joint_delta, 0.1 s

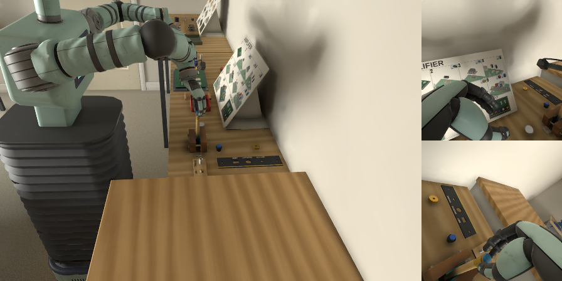R joints 110 25 -102 92 -131 117 -66, 467 -45 150, 0 0 -100, 39 -92 0, 16, tips 12 25 104, 20 54 106, 5 53 105. L joints 22 86 -12 131 93 -50 80, 425 220 242, 0 -64 -77, -100 0 0, 31, tips 13 -17 104, 20 -61 106, 5 -61 105. Torso joints 267. Base. Camera 429 -927 673, 8 80 -59, 100 -7 3

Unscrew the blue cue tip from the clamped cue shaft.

R479456510366565604586499t500500500i500499500m500500500 L500499499500499500500501t500500500i500500500m500500500 B500500500
